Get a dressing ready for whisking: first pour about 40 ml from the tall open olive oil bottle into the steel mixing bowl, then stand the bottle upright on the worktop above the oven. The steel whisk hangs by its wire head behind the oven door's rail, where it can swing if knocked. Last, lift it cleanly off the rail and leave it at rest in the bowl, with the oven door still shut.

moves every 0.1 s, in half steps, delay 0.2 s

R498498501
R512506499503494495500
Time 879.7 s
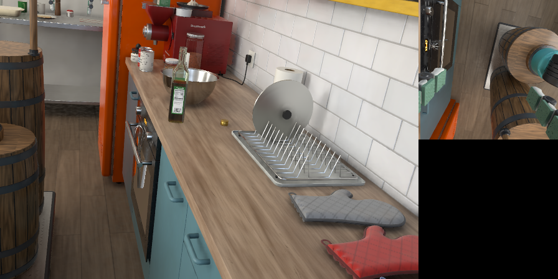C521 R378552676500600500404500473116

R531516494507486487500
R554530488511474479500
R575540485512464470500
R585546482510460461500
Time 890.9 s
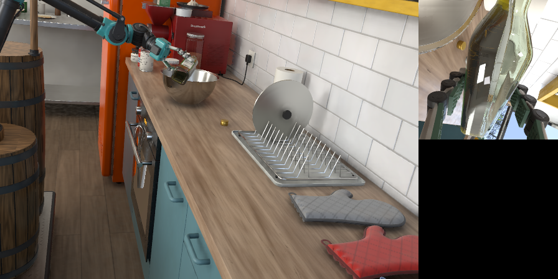C521 R489592692583534456534406491061

hold
hold
hold
hold
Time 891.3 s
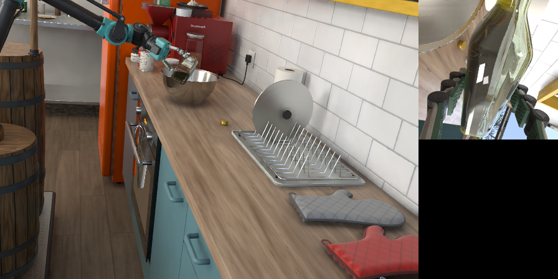C521 R489592693583534456534406491061

hold
hold
hold
hold
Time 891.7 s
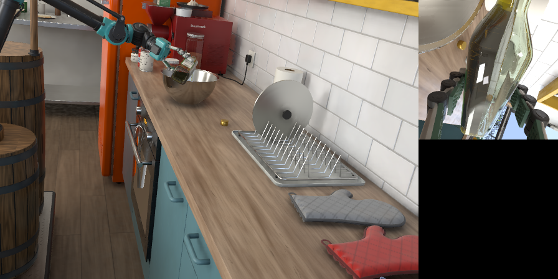C521 R489592693583534456534406491061

hold
hold
hold
hold
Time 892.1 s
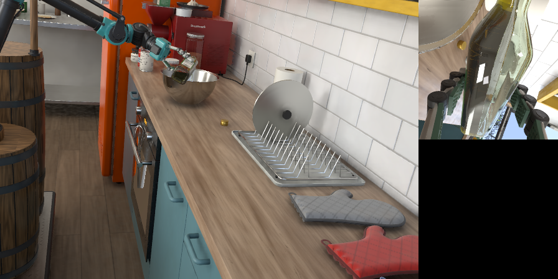C521 R489592693583534456534406491061

hold
hold
hold
hold
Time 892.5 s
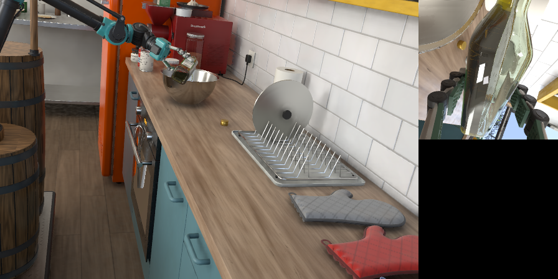C521 R489592693583534456534406491061

hold
hold
hold
hold
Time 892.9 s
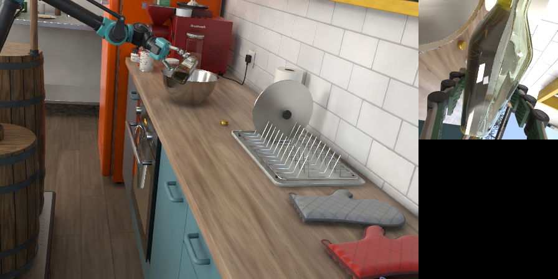C521 R489592693583534456534406491061

hold
hold
hold
hold
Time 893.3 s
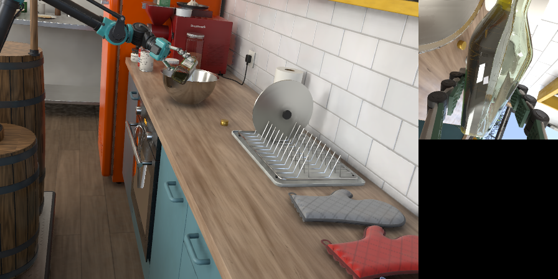C521 R489592693583534456534406491061

hold
hold
R497494500503500498500
R497494500508504494500
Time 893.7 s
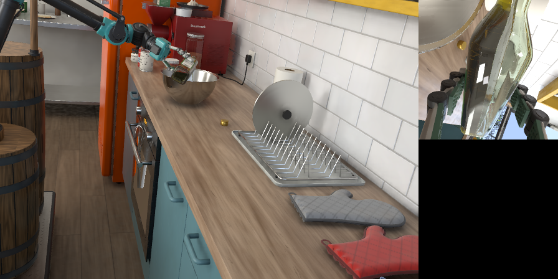C521 R489592693583534456534406491061

R497494500514506492500
R497494502517508489500
R496494501520508487500
R498494501525508486500
